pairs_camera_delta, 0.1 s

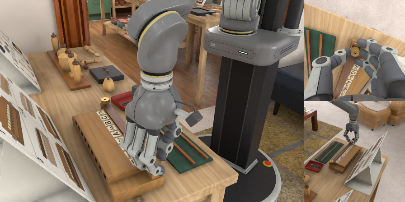R 7 122 607, -1 88 47, -71 33 -62, 21, tips 0 -21 175, 30 14 176, 0 23 178, -30 13 176. Camera 476, 1 -88 -48

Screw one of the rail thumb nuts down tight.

position x=+0 y=+1 z=-3 rotation rx=-0.3 ry=+22.9 rz=+12.3 grip=-15 thumb thumb_x=+0 thumb_y=+9 thumb_z=-3 index index_x=+0 index_y=+1 index_z=+1 middle middle_x=+0 middle_y=-9 middle_z=-2 ring ring_x=+0 ring_y=+1 ring_z=+0
